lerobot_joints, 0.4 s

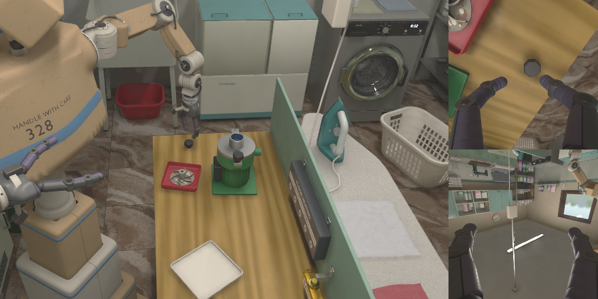R joints 40 65 -1 118 -49 39 0, 363 -210 619, 23 97 -7, -97 24 4, 126, tips 0 -74 146, 0 74 147. L joints 83 92 -133 96 -39 -4 64, 154 581 96, 0 0 -100, -89 46 0, 46, tips 0 32 146, 0 -31 146. Torso joints 705. Base. Camera 926 -703 1226, -34 70 -63, 88 47 5
{"right_j1.pos": 39.9, "right_j2.pos": 65.4, "right_j3.pos": -1.3, "right_j4.pos": 117.9, "right_j5.pos": -49.3, "right_j6.pos": 39.4, "right_j7.pos": -0.3, "right_grip.pos": 100, "right_thumb_x.pos": 0.0, "right_thumb_y.pos": -74.4, "right_thumb_z.pos": 146.1, "right_index_x.pos": 0.0, "right_index_y.pos": 73.6, "right_index_z.pos": 146.7, "left_j1.pos": 82.6, "left_j2.pos": 92.1, "left_j3.pos": -133.5, "left_j4.pos": 95.9, "left_j5.pos": -39.4, "left_j6.pos": -4.2, "left_j7.pos": 64.3, "left_grip.pos": 36, "left_thumb_x.pos": 0.0, "left_thumb_y.pos": 31.6, "left_thumb_z.pos": 145.5, "left_index_x.pos": 0.0, "left_index_y.pos": -30.6, "left_index_z.pos": 146.4, "t1.pos": 705.2, "forward.pos": 0.0, "left.pos": 0.0, "turn_left.pos": 0.0}

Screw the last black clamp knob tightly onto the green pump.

{"right_j1.pos": 40.8, "right_j2.pos": 65.3, "right_j3.pos": -1.6, "right_j4.pos": 117.8, "right_j5.pos": -49.5, "right_j6.pos": 39.4, "right_j7.pos": 0.1, "right_grip.pos": 100, "right_thumb_x.pos": 0.0, "right_thumb_y.pos": -74.4, "right_thumb_z.pos": 146.1, "right_index_x.pos": 0.0, "right_index_y.pos": 73.6, "right_index_z.pos": 146.8, "left_j1.pos": 73.3, "left_j2.pos": 87.9, "left_j3.pos": -134.8, "left_j4.pos": 89.4, "left_j5.pos": -28.6, "left_j6.pos": -0.1, "left_j7.pos": 70.6, "left_grip.pos": 37, "left_thumb_x.pos": 0.0, "left_thumb_y.pos": 31.7, "left_thumb_z.pos": 145.5, "left_index_x.pos": 0.0, "left_index_y.pos": -31.2, "left_index_z.pos": 146.4, "t1.pos": 702.1, "forward.pos": 0.0, "left.pos": 0.0, "turn_left.pos": 0.0}
